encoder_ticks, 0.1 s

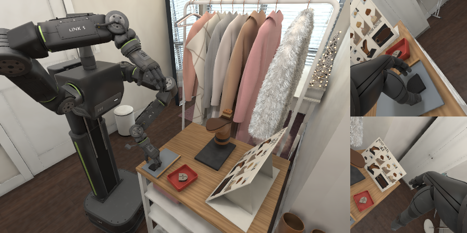R joints 155 34 -122 98 112 -72 55, 492 -135 526, 0 0 -100, 100 0 0, 81, tips 13 -10 103, 18 89 104, 3 90 105, -11 90 102, -24 88 86. L joints 85 3 -124 108 35 -75 120, 406 -60 38, 0 1 -100, -99 11 0, 52, tips 12 -7 104, 20 -72 105, 5 -72 105, -8 -34 56, -18 -33 50. Torso joints 738. Base. Camera 812 -615 761, -37 76 -53, 90 43 -1
3813,2430,657,3166,3319,1225,2671,81,13,-10,103,18,89,104,3,90,105,-11,90,102,-24,88,86,3011,2081,632,3277,2448,1200,3418,52,12,-7,104,20,-72,105,5,-72,105,-8,-34,56,-18,-33,50,738,0,0,2048

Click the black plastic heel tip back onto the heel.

3813,2429,658,3166,3319,1225,2671,81,13,-10,103,18,89,104,3,90,105,-11,90,102,-24,88,86,2991,2077,621,3253,2431,1211,3418,52,12,-8,104,20,-72,105,5,-71,105,-8,-34,56,-18,-33,50,738,0,0,2048
